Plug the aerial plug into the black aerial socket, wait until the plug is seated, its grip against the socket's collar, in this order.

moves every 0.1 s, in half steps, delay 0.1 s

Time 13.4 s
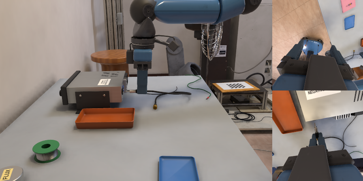C519 R504567433495600500504500600010e583502456 L576513335500600500420500560094e646473370

hold
R500498500
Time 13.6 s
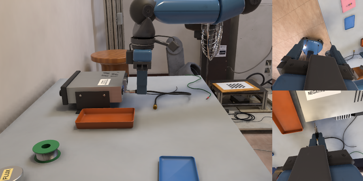C519 R504567433495600500504500600010e583502456 L576513335500600500420500560094e646473370

R500498500500502500500
R496498501
R493498500
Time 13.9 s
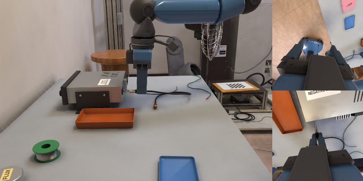C519 R504567433495600500505500600010e583502456 L576513335500600500420500560094e646473370

R490498500
R490500500
